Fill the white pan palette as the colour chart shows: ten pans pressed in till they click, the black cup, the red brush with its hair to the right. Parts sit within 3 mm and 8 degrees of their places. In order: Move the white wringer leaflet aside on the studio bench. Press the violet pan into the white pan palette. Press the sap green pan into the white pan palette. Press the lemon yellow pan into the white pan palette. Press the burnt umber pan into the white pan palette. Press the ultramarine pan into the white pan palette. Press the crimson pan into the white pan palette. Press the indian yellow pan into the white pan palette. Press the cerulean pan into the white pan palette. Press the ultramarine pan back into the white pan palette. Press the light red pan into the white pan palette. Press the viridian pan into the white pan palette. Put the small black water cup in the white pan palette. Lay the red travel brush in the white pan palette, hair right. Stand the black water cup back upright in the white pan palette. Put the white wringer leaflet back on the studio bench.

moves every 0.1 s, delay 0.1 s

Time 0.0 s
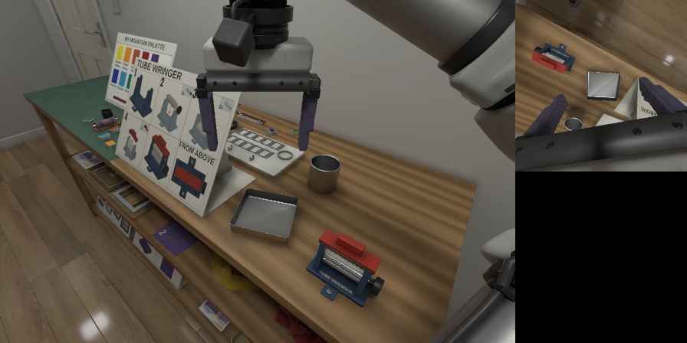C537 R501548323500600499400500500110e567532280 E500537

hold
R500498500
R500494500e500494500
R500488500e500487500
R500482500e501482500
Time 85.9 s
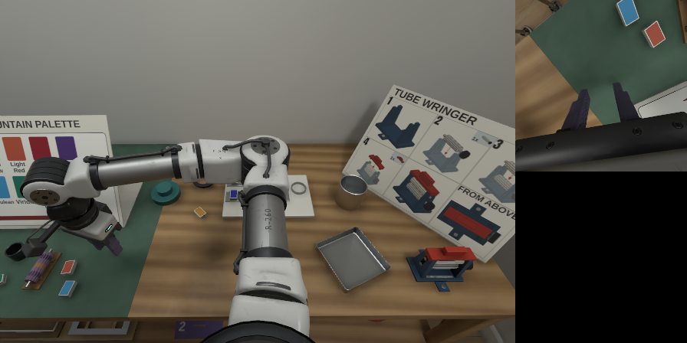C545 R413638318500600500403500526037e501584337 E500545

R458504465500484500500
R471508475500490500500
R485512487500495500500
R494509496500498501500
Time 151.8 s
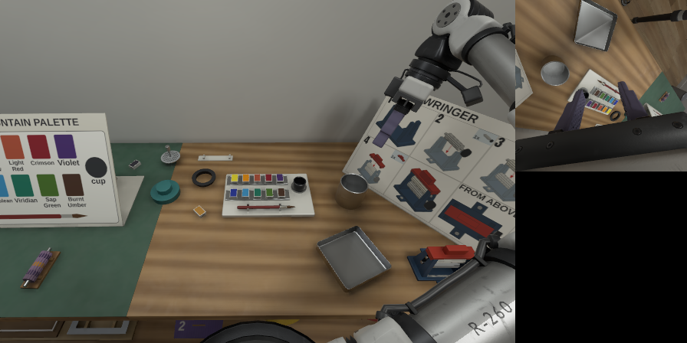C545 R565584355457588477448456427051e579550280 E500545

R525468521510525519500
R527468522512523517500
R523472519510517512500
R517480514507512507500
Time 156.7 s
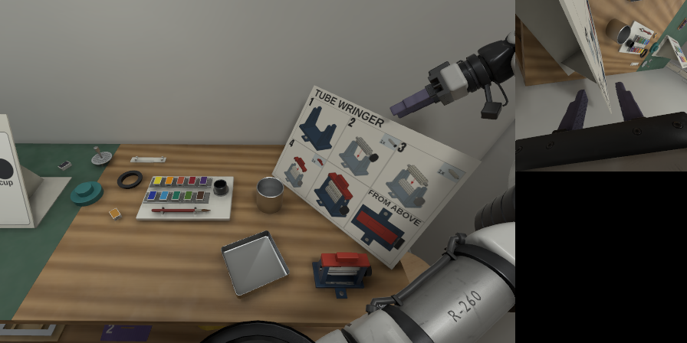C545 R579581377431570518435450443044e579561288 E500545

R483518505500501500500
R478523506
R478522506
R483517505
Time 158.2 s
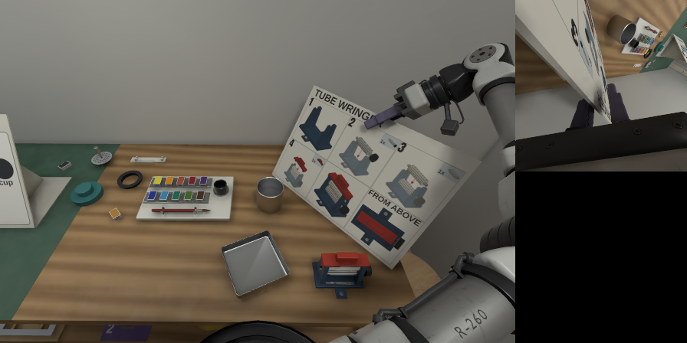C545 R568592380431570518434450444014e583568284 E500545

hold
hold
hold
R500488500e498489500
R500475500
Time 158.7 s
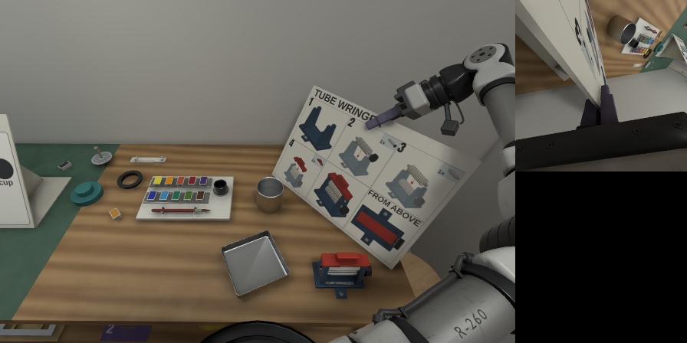C545 R568592380431570518434450444003e583568284 E500545

R499461500
R496453500
R488451499500497501500e488475509
R478455497500494501500
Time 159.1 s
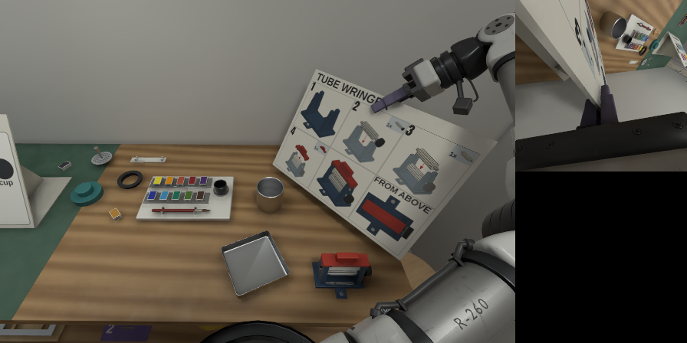C545 R567578380431570518434450444003e580560286 E500545

R466466496500491500500
R457477495501490500500e495490503
R452487494500489501500e497494502
R450493493500488501500e497498505
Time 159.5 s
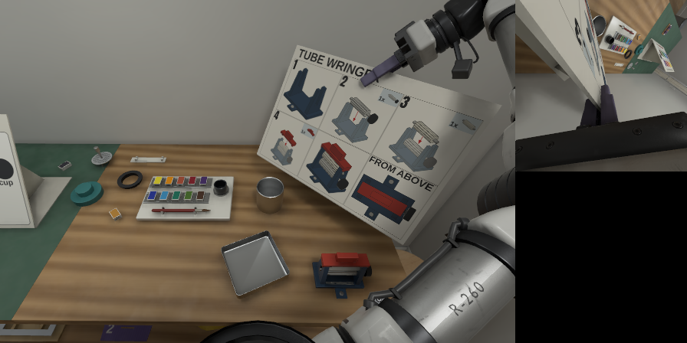C545 R554563378430570510441451436003e576553289 E500545

R449498494500487500500e495499508
R449499494500487500500e493500511
R449499494499486500500e490500513
R450499494499486501500e488499517
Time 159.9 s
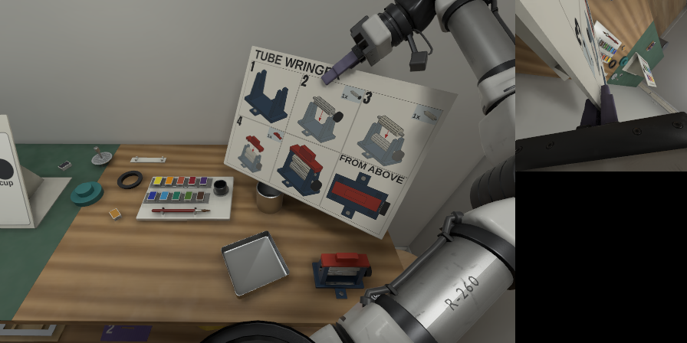C545 R532562375429570497454451426003e574552292 E500545

R450499493500486501500e487498519
R450499493500486500500e485500520
R450499491500487500500e485500520
R450500490499487500500e484501519
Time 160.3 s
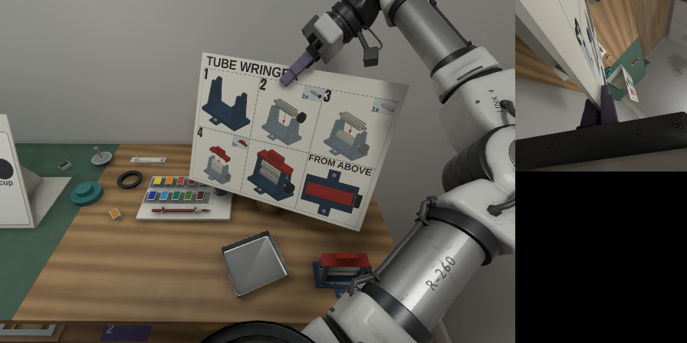C545 R511562372431570482470450418003e569552300 E500545

R451500487499487500500e483509523
R452499485500488500500
R453499483500489501500
R453498480499490501500e484500515
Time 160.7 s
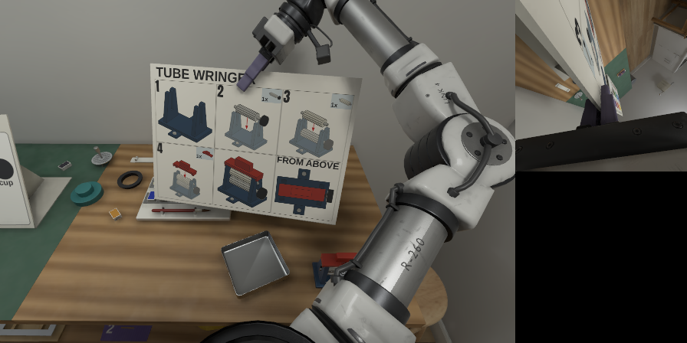C545 R489562367436571470486451414003e562554308 E500545

R454499478499491500500e485497512
R455499477500492500500e486495510
R456499476e488503511
R456499476e487510514
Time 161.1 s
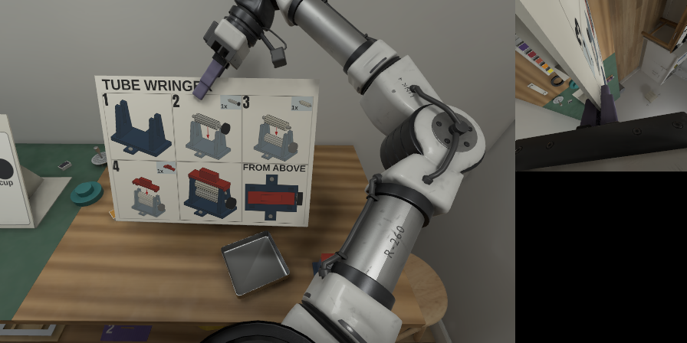C545 R470562358440570461498450413003e556554314 E500545

R455499477
R455499477e482508515
R455499476
R455499476
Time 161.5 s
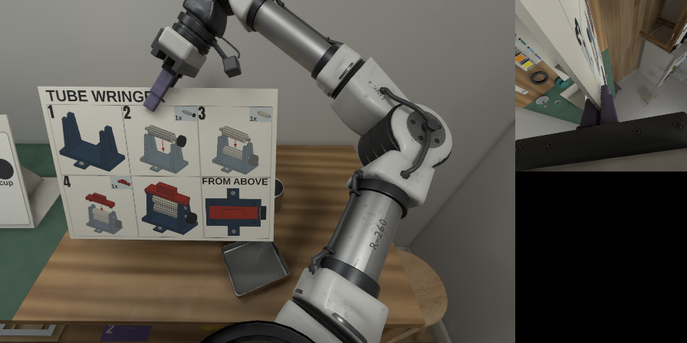C545 R450562347440570461499451413003e550557319 E500545

R455499476
R456501476e477491510
R457507477e478492509
R459515478e479497509
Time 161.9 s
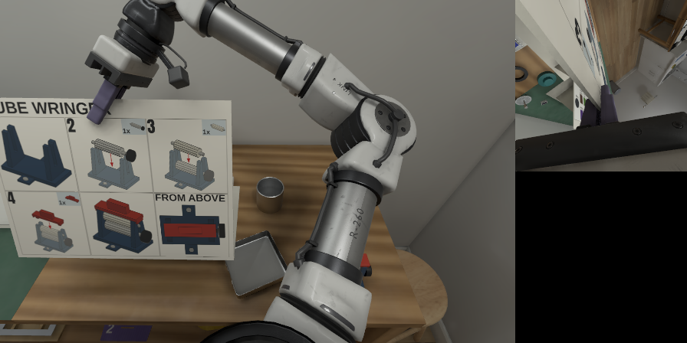C545 R431562337440570461499450413003e541556324 E500545

R466527482e483505509
R474537487e489511508
R485545493e496516506
R493547497e499520505
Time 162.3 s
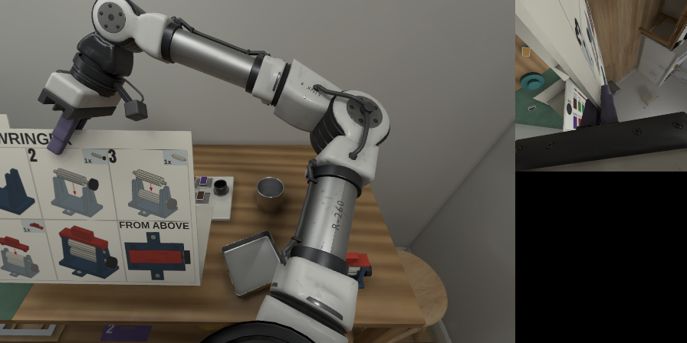C545 R416573329440570461499450413003e534558328 E500545

R498540500e502519503
R500529500e501513502
R501515500
hold
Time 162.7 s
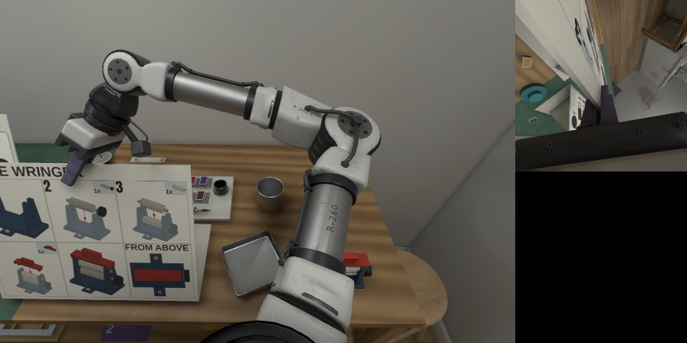C545 R414590328440570460499450413003e535565329 E500545

hold
hold
R501501500
R501503500
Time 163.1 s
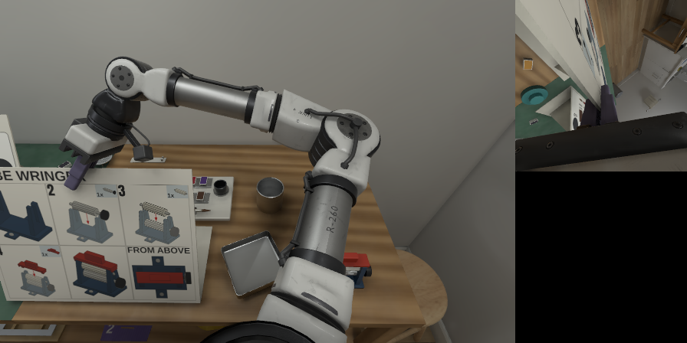C545 R414591328440570460499450413003e535566329 E500545

R500503501
R500503501
hold
hold
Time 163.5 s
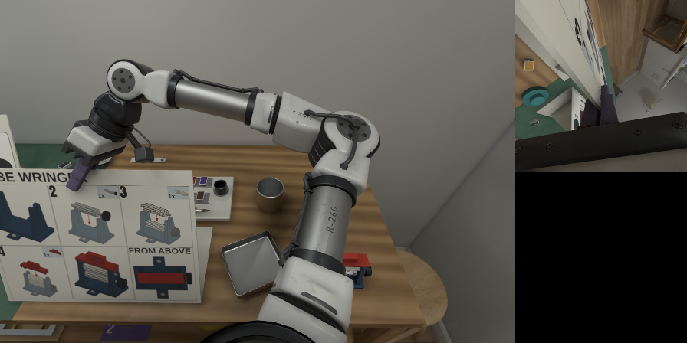C545 R414592328441570460499450413003e535567329 E500545

R500500499500500500500
hold
R500500500500500500527
hold
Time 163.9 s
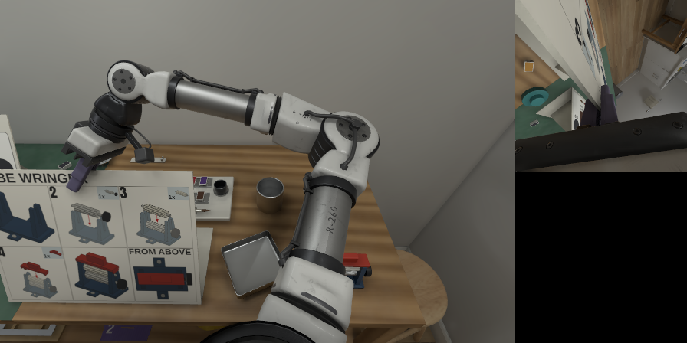C545 R414593328441570460499450414003e535567329 E500545

R500500500
hold
hold
hold
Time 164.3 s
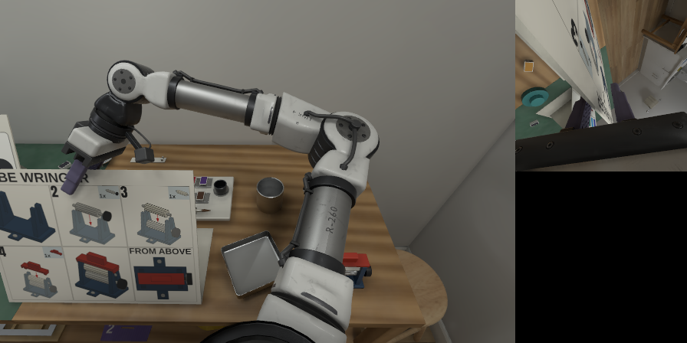C545 R414593328441570460499450414030e535567329 E500545

R501499501
R508491505
R515482510500500500540
R521471512500500500540e511489493
R523464509500500500540e511485492
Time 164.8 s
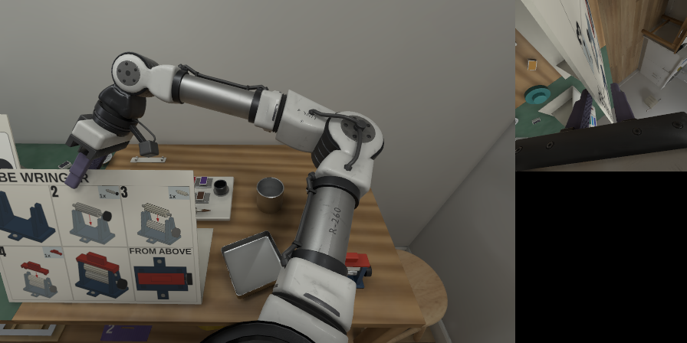C545 R417589330441570460499450413030e537566328 E500545

R517459497500500500540e508481492
R508459484500500500540e504480493
R502465480500499500537e502481494
R500474484
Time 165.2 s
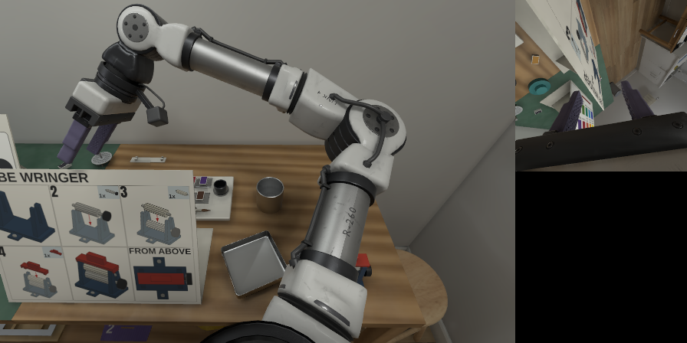C545 R424572329441570460499450413067e541558325 E500545

R500486491
hold
hold
hold
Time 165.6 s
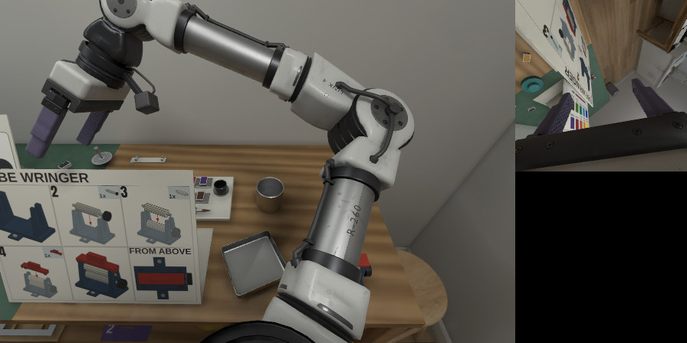C545 R424565325441570460500450413090e541555324 E500545

hold
hold
hold
hold
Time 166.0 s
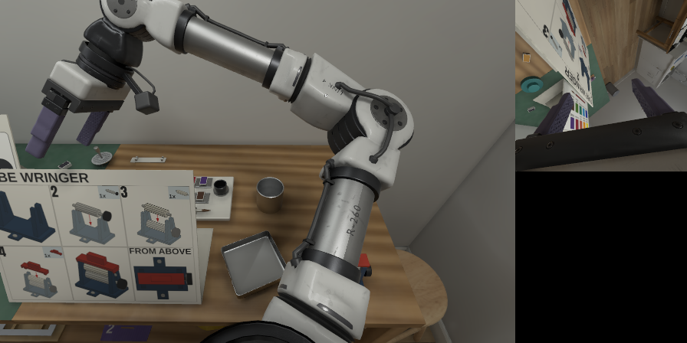C545 R424565325441570460500450413090e540555324 E500545

hold
hold
hold
hold
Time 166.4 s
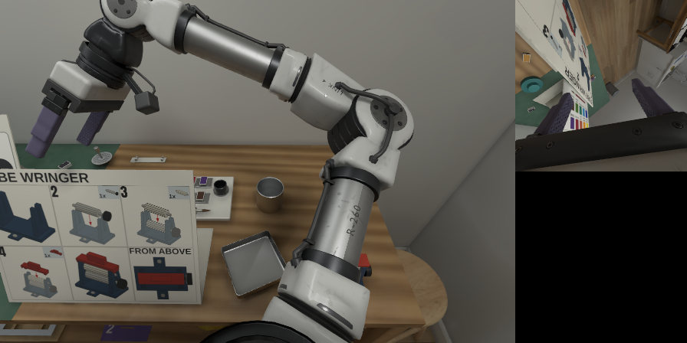C545 R424565325441570460500450413090e540555324 E500545

done
